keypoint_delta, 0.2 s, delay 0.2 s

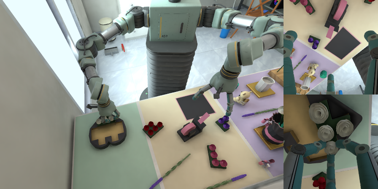R -218 717 404, -1 100 1, 53 0 85, 24, tips 0 -19 146, 18 10 146, -18 10 146. L 289 524 375, 0 100 0, -99 0 11, 142, tips 0 82 147, 71 -41 147, -71 -41 147. Base. Camera 791, -5 78 62, 100 6 0

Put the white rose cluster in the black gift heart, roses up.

R500510500507500513492500488t500508497i491494496m509495496 L500500500500500500500500501
